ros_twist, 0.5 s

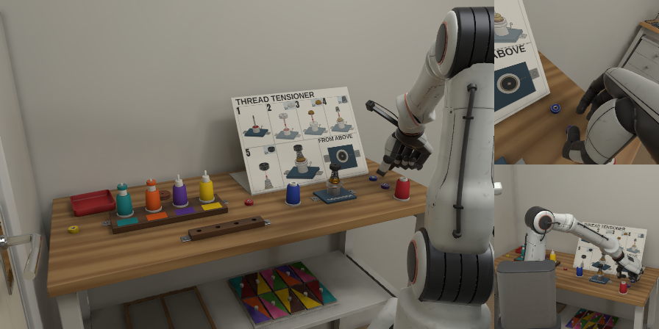R 362 -505 911, 35 -1 -94, -4 -100 0, 14, tips 25 42 155, 24 92 157, 9 62 105, -14 57 93, -30 55 85. Base. Camera -62 684 1378, 59 -73 -34, -78 -62 -2

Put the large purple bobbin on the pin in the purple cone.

twist: {linear: {x: -0.004, y: -0.007, z: -0.060}, angular: {x: 0.00, y: 0.01, z: 0.01}}
gripper: {position: 0.014}
thumb: {thumb_x: 0.000, thumb_y: 0.000, thumb_z: 0.000}
index: {index_x: 0.000, index_y: 0.000, index_z: 0.000}
middle: {middle_x: 0.000, middle_y: 0.000, middle_z: 0.000}
ring: {ring_x: 0.000, ring_y: 0.000, ring_z: 0.000}
little: {little_x: 0.000, little_y: 0.000, little_z: 0.000}
cmd_vel: {linear: {x: 0.000, y: 0.000}, angular: {z: 0.000}}
